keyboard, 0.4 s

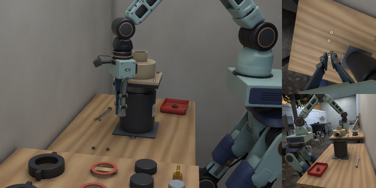R -53 420 1213, 0 100 0, -44 0 90, 12. Camera 571, 1 28 96, 100 -4 0

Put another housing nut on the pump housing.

> a17 r53 w33 q16 x12
